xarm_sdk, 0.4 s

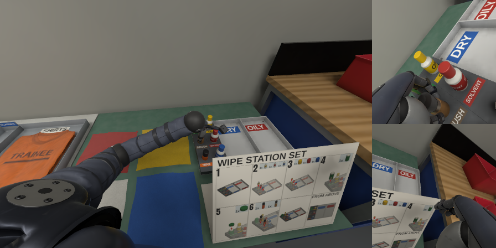R 390 -290 332, 0 0 -100, 100 0 0, 96, tips 15 -12 123, 21 106 124, 4 106 125, -13 107 122, -28 104 102. L 546 140 61, -1 0 -100, -99 -12 1, 23, tips 15 -29 124, 23 -66 125, 6 -66 125, -10 -43 56, -22 -42 51. Base. Head 24 44. Camera 125 33 566, 66 29 -69, 41 -91 0
right.set_servo_cartesian([389.8, -289.9, 332.3, -180.0, 0.0, 90.0])
right.set_gripper_position(850)
right.move_thumb(14.9, -12.0, 123.1)
right.move_index(21.1, 105.6, 124.2)
right.move_middle(3.9, 106.3, 125.3)
right.move_ring(-12.5, 106.7, 121.6)
right.move_little(-28.2, 104.4, 102.2)
left.set_servo_cartesian([546.2, 139.6, 60.6, 179.7, 0.0, -83.3])
left.set_gripper_position(200)
left.move_thumb(15.2, -28.6, 124.0)
left.move_index(23.1, -66.4, 124.9)
left.move_middle(5.9, -66.0, 124.7)
left.move_ring(-9.8, -43.0, 56.1)
left.move_little(-22.0, -42.1, 50.8)
base.move(0.0, 0.0, 0.0)
head.move(24.0, 43.9)

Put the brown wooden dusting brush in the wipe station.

right.set_servo_cartesian([390.2, -289.7, 332.1, -180.0, 0.0, 90.0])
left.set_servo_cartesian([546.4, 139.6, 60.0, 179.6, 0.0, -83.3])
left.set_gripper_position(242)
left.move_thumb(15.0, -25.8, 124.2)
left.move_index(23.1, -69.9, 125.2)
left.move_middle(5.8, -69.4, 125.0)
left.move_ring(-10.0, -42.9, 56.0)
left.move_little(-21.6, -42.1, 50.8)
base.move(0.0, 0.1, 0.0)
head.move(23.9, 43.9)
